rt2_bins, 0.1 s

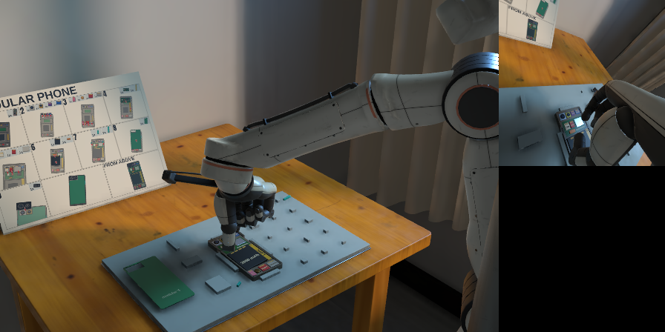R 505 282 799, 3 0 -100, 82 -57 3, 15, tips 24 41 154, 25 93 157, 9 62 105, -14 55 91, -31 57 83. Camera -494 671 1511, 82 -35 -45, -39 -92 0

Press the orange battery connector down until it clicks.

0 127 127 128 127 127 157 227 128 128 128 128 128 128 128 128 128 128 128 128 128 127 128
